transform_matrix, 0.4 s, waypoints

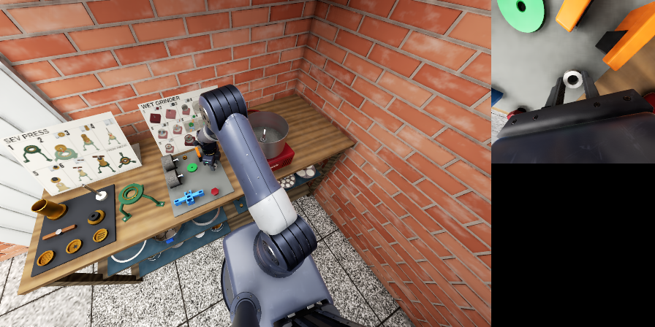R 548 139 24, 0 1 -100, 88 -48 -1, 34. Base. Camera 11 132 757, 55 -18 -81, -31 -95 0
matrix: 0.478 0.878 -0.003 0.548 0.878 -0.478 0.007 0.139 0.004 -0.006 -1.000 0.024; gripper: 0.034
base: 0.000 0.000 0.000

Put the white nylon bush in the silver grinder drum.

matrix: 0.470 0.883 0.004 0.548 0.883 -0.470 0.004 0.139 0.005 0.002 -1.000 0.054; gripper: 0.000
